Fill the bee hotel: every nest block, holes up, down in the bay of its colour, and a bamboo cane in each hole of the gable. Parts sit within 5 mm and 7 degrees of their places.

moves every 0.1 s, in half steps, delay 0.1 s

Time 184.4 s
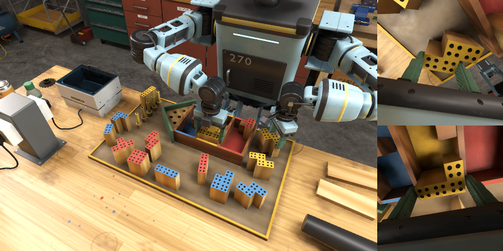C545 R518674414499600500589501455088e460606464 L581675408500600500482500598054e655613388

R486466513500502500500 L498402501499498498500
R473486528500502500460 L490412502499494498500
R451498551500504500460 L464442512500482500500
R430500572500506500460 L434472524502470499500
R416500585500506500467 L405492533502456499500e390478482
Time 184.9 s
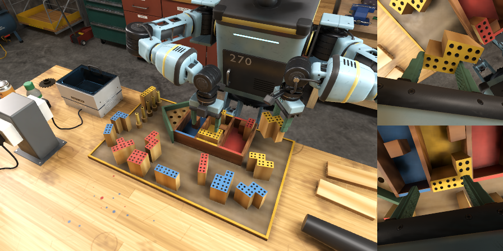C545 R512666421499600499588501453074e454602470 L578653409500600500476500597054e651602387

R411500590500506500500 L388498539500446500500
R413500593502506499500 L379498543500440500500
R415500592502506499500e451504628 L380500545500438500500
R416498590502506499500e463504634 L383500543500440500500
R414500591500506500500e475508642 L389500541500444500500
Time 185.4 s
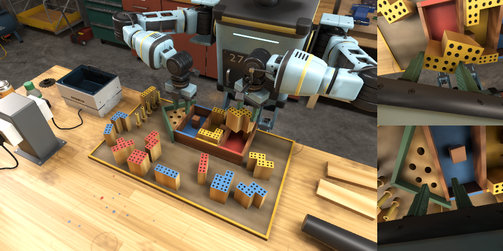C545 R489667445500600499586500448041e437603501 L548652419501600500433500574054e617597386

R414500591500506500500 L411500532501456502500
R414500591502506499500 L438502522499470503500
R415500588503506501500 L469518510499484503500
R416504585501506502500 L490534502500494500500
R422508580500506500500 L499536498
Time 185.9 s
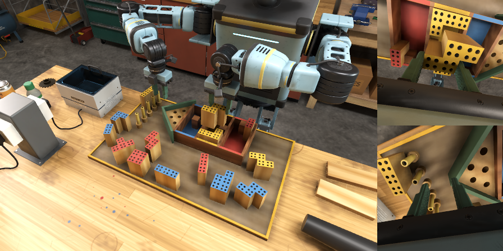C545 R465667469500600500583500444041e435607540 L527654427500600500411500546054e596597392

R433512569500506500500 L500530500
R455510545 L502518499
R475504523501502502500
R490500507
hold
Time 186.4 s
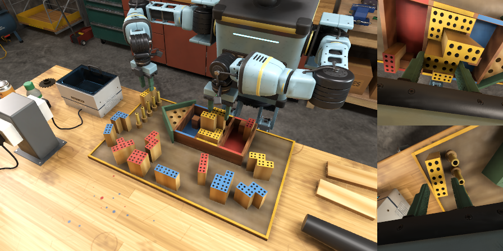C545 R450669485500600499580499440041e442611562 L527660427500600500411500545054e596601391

hold
hold
L499500498
L499504494
L500506491500498500500
L501508493e504496498
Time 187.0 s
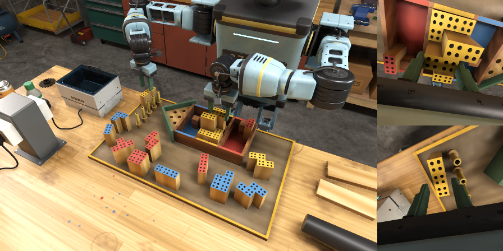C545 R450669485500600500580500440041e442611562 L527661426500600500411500545054e596601391

L500508496
L499508498
L498508501
hold
L500502500
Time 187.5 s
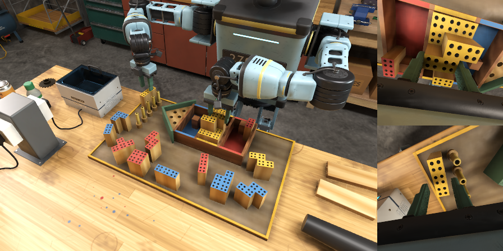C545 R450669485500600500580500440041e442611562 L527663425500600500411500545054e596602391

hold
hold
R501508502 L500510500
R502518504 L501520502499500503500
R502530504 L501536502
R501534502 L503546501
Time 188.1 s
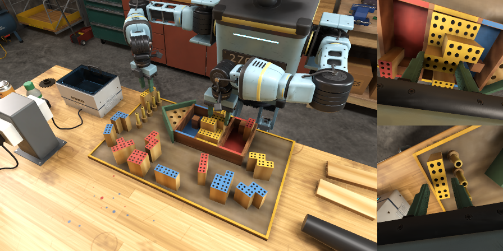C545 R450671486500600500580500440041e442611562 L527667425499600500411499545054e596603391

R500532500 L502546499
R500526500500500500495 L500536500499500503500
R500516500 L500520500
R500508500 L500510500
hold
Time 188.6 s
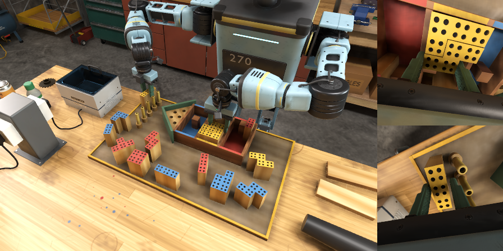C545 R450678486500600500580500440036e442611562 L528676425498600499411499545054e596609391

hold
hold
R500500500500500500479 L500500500500500500510
L500500500500500500506
hold
hold
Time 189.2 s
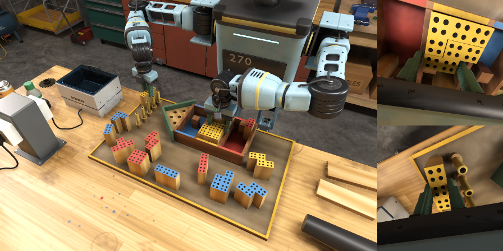C545 R450678486500600500580500440026e442611562 L528676425498600499411499545060e596609391

hold
hold
R500486500 L500486500
R500466500 L500470500
R500432500 L500456500
R500404500 L499454494e503470501
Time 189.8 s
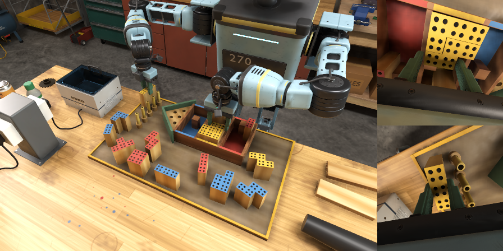C545 R450673486500600500580500440026e442611562 L528672425498600499411499545060e596607391

R505400496 L491470471500494500500e504478500
R515414489 L480490443500490500481e504494498
R541448470502498499500 L467502410501486497500e500506500
R568480451502496499500 L457500383502480499500e493508503
R591496434502492499500 L454500372500478500500e484510508
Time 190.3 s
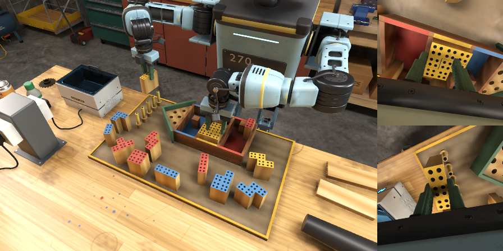C545 R456652481500600500581500441026e440609558 L523666410499600499407500537041e597604390

R605500427502492499500e468464374 L453504370500478500500e468514512
R608500428500492500500e478460362 L457508379500480500500e458514519
R603498428497494499500e492462360 L462510394500484500500e452514525
R605500427499494498500e506466352 L472510425498488501500
R609500425499492498500e524470343 L482508457498492501500
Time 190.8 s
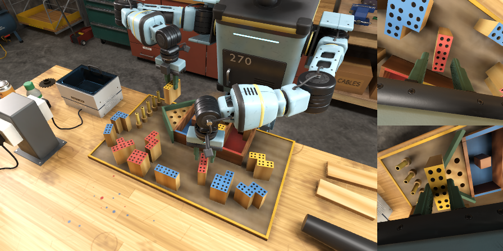C545 R484652462499600500584501446026e434600525 L512668379500600501402500520041e588607395

R611500422499492498500e540474345 L493502479
R611500420499492498500e556480350
R606506424499494498500e562486368 L500502500
R596508431497494499500
R569508450
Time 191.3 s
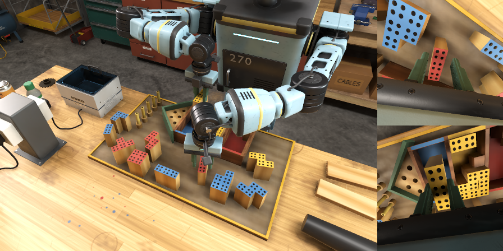C545 R513653442500600501588501452026e445593484 L511668375500600500402500517041e584609397

R539504471499496498500
R514500487
R503500497 L498500501
hold
hold
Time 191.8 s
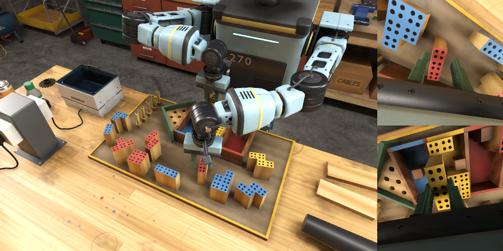C545 R521654436500600500589500455026e453593473 L510668375500600500402500517041e585608397

hold
R499504498
R497508499500502500500
R498510501
R500510500
R500510500
